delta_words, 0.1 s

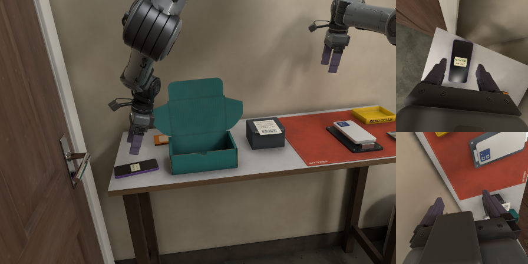R 477 325 1203, -11 99 6, -8 5 -100, 94. L -246 469 922, -34 94 -4, -28 -6 96, 70. Base. Camera 565, -3 43 90, 100 7 0

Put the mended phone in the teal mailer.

R right 0 L left 6 down 19 away 4 tipnear 3 tipright 1 open 18 B500500500
